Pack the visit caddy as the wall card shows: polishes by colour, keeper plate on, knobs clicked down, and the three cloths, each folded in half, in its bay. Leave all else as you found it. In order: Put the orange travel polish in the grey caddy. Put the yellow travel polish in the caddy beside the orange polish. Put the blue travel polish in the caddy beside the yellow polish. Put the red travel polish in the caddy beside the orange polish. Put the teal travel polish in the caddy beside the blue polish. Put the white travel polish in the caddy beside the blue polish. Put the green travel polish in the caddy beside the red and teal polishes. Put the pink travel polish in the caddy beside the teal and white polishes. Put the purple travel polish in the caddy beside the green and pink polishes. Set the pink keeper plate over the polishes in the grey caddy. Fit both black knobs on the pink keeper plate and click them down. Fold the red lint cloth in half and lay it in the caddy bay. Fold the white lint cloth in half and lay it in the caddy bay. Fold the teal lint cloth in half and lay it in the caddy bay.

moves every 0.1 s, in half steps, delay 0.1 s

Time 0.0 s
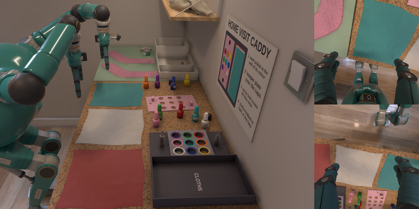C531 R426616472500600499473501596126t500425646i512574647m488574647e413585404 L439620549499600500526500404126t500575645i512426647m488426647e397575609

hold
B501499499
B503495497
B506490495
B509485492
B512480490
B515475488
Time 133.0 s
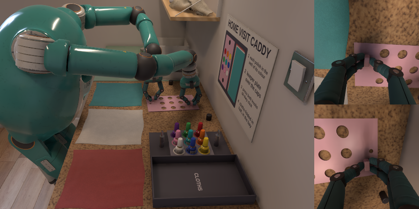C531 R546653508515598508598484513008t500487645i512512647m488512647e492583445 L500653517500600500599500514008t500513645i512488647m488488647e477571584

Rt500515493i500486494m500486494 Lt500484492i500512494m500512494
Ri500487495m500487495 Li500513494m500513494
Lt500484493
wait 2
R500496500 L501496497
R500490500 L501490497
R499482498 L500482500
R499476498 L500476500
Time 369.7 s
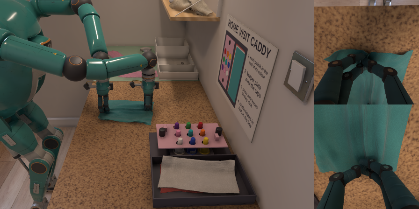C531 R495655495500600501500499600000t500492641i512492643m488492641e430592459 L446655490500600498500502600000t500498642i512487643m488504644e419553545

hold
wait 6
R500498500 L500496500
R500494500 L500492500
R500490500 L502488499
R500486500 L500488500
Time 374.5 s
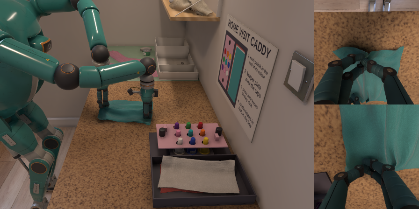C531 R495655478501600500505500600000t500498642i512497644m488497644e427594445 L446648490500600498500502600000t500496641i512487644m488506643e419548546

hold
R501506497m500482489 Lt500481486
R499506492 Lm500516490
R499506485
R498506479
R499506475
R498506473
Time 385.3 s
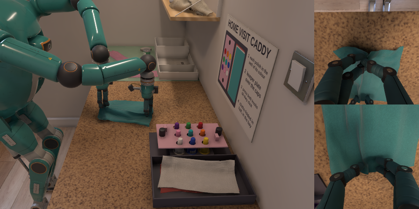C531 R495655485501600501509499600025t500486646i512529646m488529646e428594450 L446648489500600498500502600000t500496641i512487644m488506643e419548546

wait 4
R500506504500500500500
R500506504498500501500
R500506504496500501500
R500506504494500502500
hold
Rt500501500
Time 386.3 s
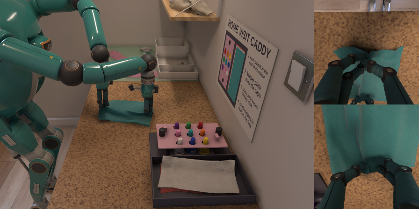C531 R495655485500600497509503600021t500489645i512528646m488528646e429593452 L446648490500600498500502600000t500496641i512487644m488506643e419548546

R500506500498500501500
hold
hold
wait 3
Ri500489502m500489502
hold
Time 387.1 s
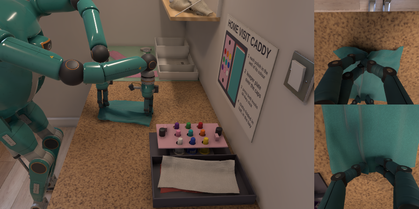C531 R495655486500600497509503600020t500489645i512527647m488527646e429593452 L446648489500600498500502600000t500496641i512487644m488506643e419548546

Ri500488501m500488501
Ri500488499m500488499
hold
Rm500494499
hold
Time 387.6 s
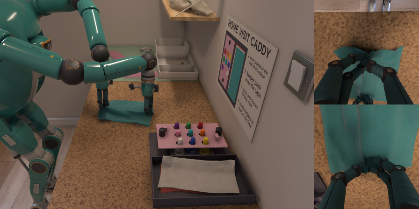C531 R495654487500600498509502600010t500489645i512520649m488513647e429593453 L446648490500600498500502600000t500496641i512487644m488506643e419548546

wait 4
R499508492
R499506492
R499506492
hold
hold
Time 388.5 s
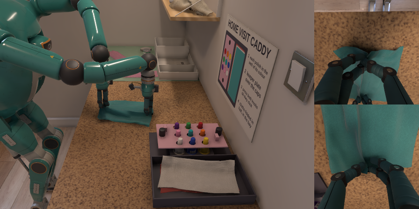C531 R495654486499600497509503600007t500489645i512516648m488512647e429593453 L446648489500600498500502600000t500496641i512487644m488506643e419548546

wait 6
R500506494
hold
R499506492
R498506490
R498506488
R498506490
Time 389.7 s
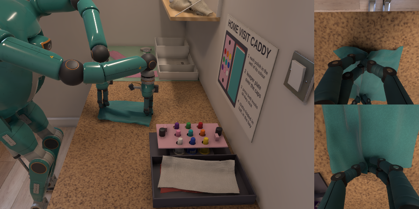C531 R494654485500600497509503600007t500489645i512515648m488511647e429593452 L446648490500600498500502600000t500496641i512487644m488506643e419548546

R499506492
hold
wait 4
R499506492500500500500t500505500i500497499m500495500
hold
R500506494502500499500t500505500m500495500
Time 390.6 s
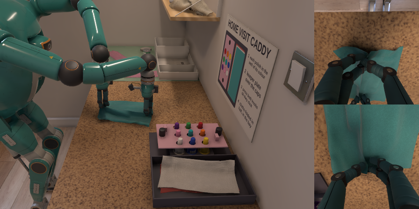C531 R494654485500600498509502600004t500491646i512515648m488510647e429594451 L446648490500600498500502600000t500496641i512487644m488506643e419548546

R500506494502500499500t500505500m500494500
Rt500505500m500494500
R500506496500500500500t500502499i500497499m500497499
Rt500513493i500488496m500487494
Rt500524485i500480491m500478488
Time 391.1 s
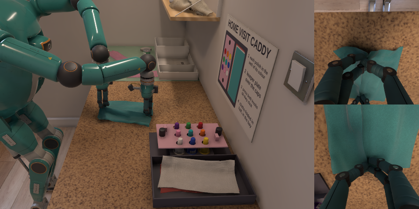C531 R494654484500600500508500600000t500496645i512510646m488507648e428594450 L446648490500600498500502600000t500496641i512487644m488506643e419548546

Rt500529480i500476488m500473485
hold
Rt500524483i500483491
R501504497
hold
R501506497t500521484
hold
hold
hold
R501504497
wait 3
R502500499
R501500497
R501500497
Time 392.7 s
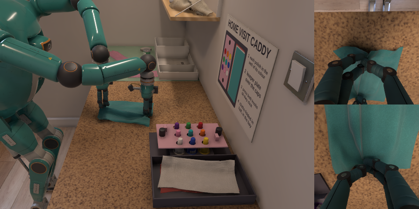C531 R494654484500600499508501600000t500503642i512501643m488505647e428594450 L446648489500600498500502600000t500496641i512487644m488506643e419548546

R502496499
R500494500
R500492500
R500490500t500521485
R500488500
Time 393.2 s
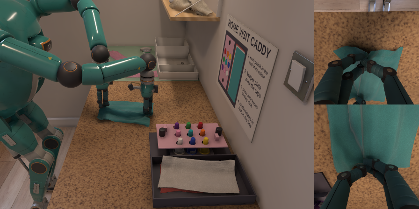C531 R494653484500600499509501600000t500504642i512500642m488505647e429593449 L446648489500600498500502600000t500496641i512487644m488506643e419548546

R500488500
R500488500
R500488500
R500490500
R500490500
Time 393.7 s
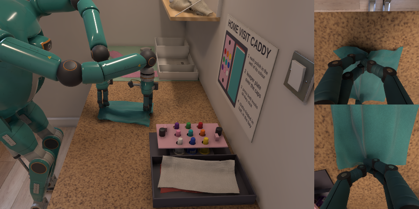C531 R494649484500600499509501600000t500504642i512500642m488505647e429592449 L446648489500600498500502600000t500496641i512487644m488506643e419548546

R500490500
hold
hold
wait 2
R500498500 L500496500
R500494500 L500494500500502500500
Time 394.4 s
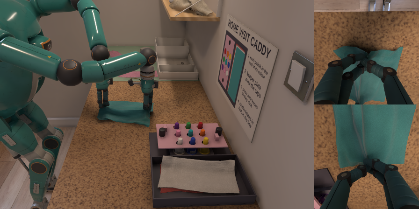C531 R494648484500600499509501600000t500504642i512500642m488505647e429592448 L446648489500600498500502600000t500496641i512487644m488506643e419548546

R500490500 L500490500
R500488500 L500488500500502500500
R501486502 L499486498502502499500
R501486502 L499484498502504499500
R500484500 L499484498
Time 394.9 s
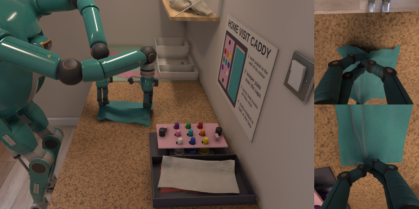C531 R494645484500600499508501600000t500504642i512500642m488505647e429590448 L446645489500600499502501600000t500496641i512487644m488506643e418546546

R500484500 L500484500500502500500
R500484500 L500484500501504502500
R500484500 L500482500
R500482500501500502500 L500482500502502499500
R500482500 L499482498502504499500
